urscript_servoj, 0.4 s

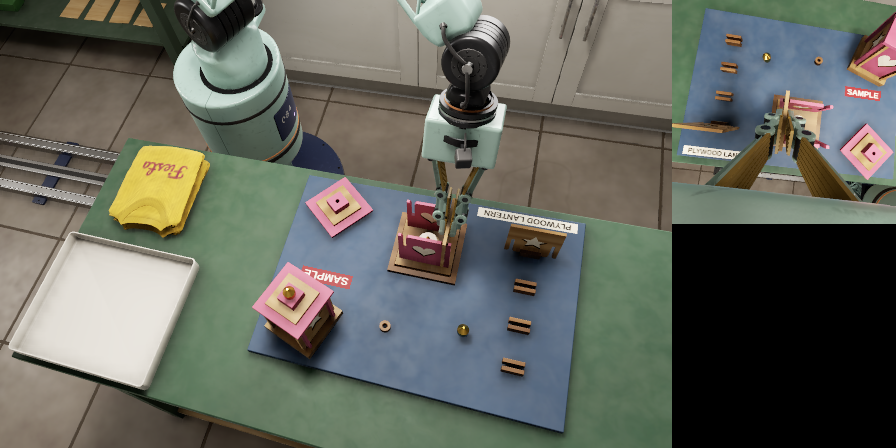R joints 24 27 107 -27 42 84, 670 -404 144, -1 -33 -94, -100 -1 1, 5. Torso joints 14. Camera 733 -916 1103, -25 42 -87, 95 29 -13
servoj([0.4272, 0.4658, 1.8599, -0.4703, 0.7343, 1.4684])
rq_move(248)
set_torso([0.014])

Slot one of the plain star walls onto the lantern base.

servoj([0.4270, 0.4869, 1.8808, -0.4921, 0.6959, 1.4989])
rq_move(255)
